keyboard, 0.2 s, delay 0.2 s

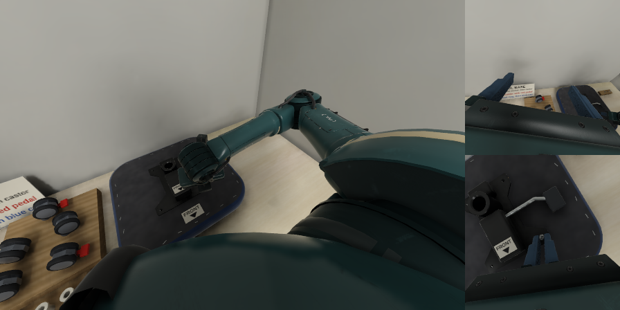R -92 418 285, -12 91 40, 96 0 29, 9. L -529 3 13, -28 41 87, 96 7 28, 110. Base. Head -34 46. Camera 519, 0 72 69, 100 0 0

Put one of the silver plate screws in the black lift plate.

R> x9
